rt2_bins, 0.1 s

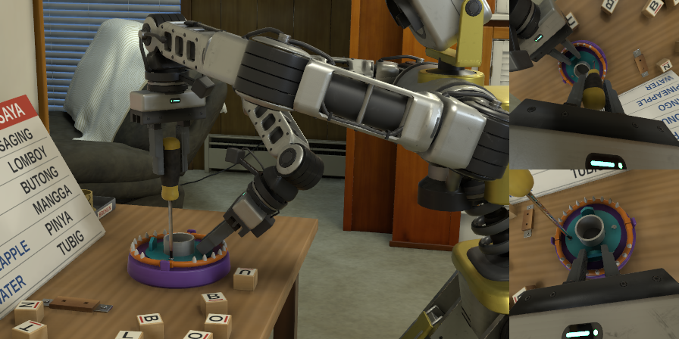R 427 -11 52, 72 -15 -68, -20 -98 0, 26. L 485 23 195, -2 4 -100, 85 53 0, 31. Base. Camera 366 1322 522, -1 -97 -25, -100 1 1

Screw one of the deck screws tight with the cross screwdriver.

0 128 128 128 128 128 128 217 128 128 128 127 128 87 205 128 128 128
